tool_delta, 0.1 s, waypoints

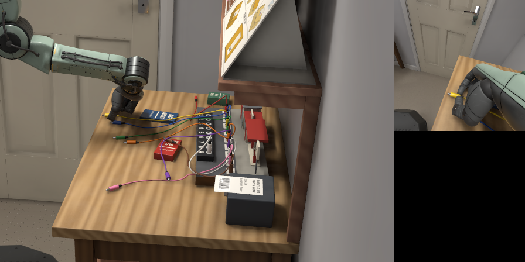R -216 864 1849, -37 93 6, 18 1 98, 0, tips 23 41 129, 25 65 130, 8 53 78, -13 50 69. Camera 866, 2 44 90, 100 -5 0

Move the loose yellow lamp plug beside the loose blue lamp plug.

R499501501498500501501t501504498i501496498m500500500r500500501
